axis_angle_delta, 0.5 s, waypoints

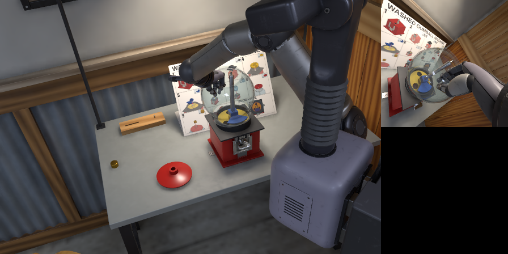R 500 -219 1081, 4 -21 -98, 13 -97 21, 0, tips 12 34 103, 20 46 105, 4 47 104, -9 37 47. Base. Camera -157 514 1715, 58 -53 -61, -73 -67 -11

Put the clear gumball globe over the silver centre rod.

position: -0.3 -0.7 -0.8; rotation: -0.46 -0.89 -0.01 2.0; thumb: 0.3 1.8 -0.8; index: -0.3 -1.1 -0.5; middle: 0.0 -1.0 -0.6; ring: 0.0 -0.1 0.0
base: 0.0 0.0 0.0
